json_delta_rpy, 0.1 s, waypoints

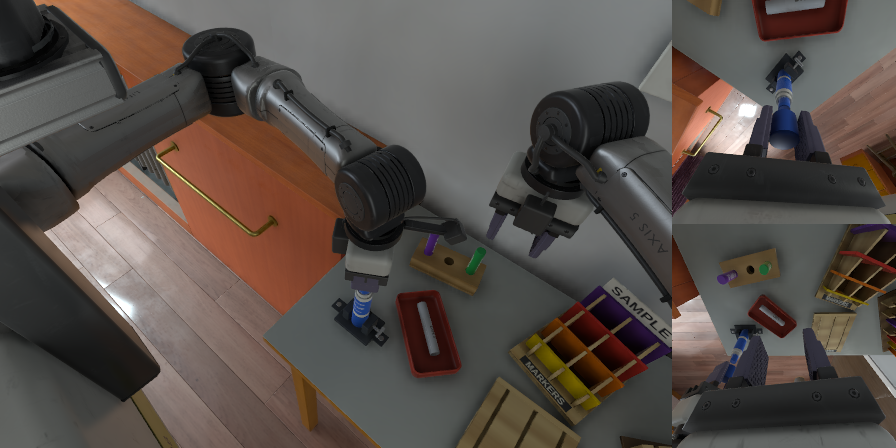R 539 -154 240, 0 0 -100, 26 -97 0, 45. L 389 -34 170, 1 0 -100, -81 -59 -1, 29. Base. Camera 148 -204 650, 44 43 -79, 72 -70 2

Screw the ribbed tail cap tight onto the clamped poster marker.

{"right": {"position": {"x": 0.0, "y": 0.4, "z": -0.1}, "rotation": {"roll": 0.4, "pitch": -0.1, "yaw": 0.1}}, "left": {"position": {"x": 0.0, "y": 0.0, "z": -7.0}, "rotation": {"roll": -0.1, "pitch": 0.1, "yaw": -0.1}, "grip": 0.22}, "base": {"forward": 0.0, "left": -0.3, "turn_left": 0.0}}
